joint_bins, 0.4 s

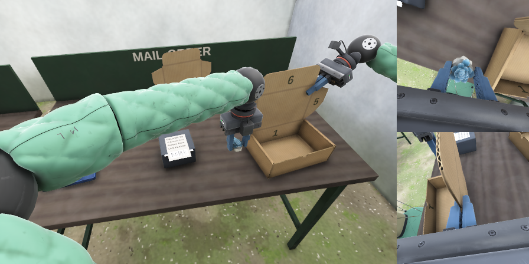R joints 90 47 -74 88 134 -73 -55, 848 -157 1032, -9 81 -58, 100 9 -3, 2. L joints 123 39 -115 108 112 -79 67, 730 144 952, 0 0 -100, 10 -100 0, 40. Torso joints 470. Base. Camera 312 350 1416, 73 -14 -67, -21 -98 -3

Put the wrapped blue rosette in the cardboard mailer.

128 128 128 128 128 128 128 0 120 87 136 105 136 133 144 91 128 128 128 128
